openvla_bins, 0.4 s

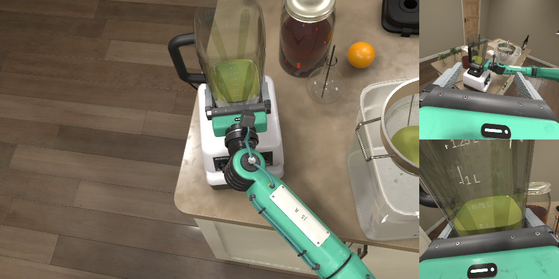R 56 -127 993, -7 -90 43, 99 -11 -8, 106. L -337 10 673, 91 -32 26, 41 83 -38, 110. Camera 1146, -11 -41 -90

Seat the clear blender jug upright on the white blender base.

127 133 146 129 131 127 197 128 128 128 128 128 128 255
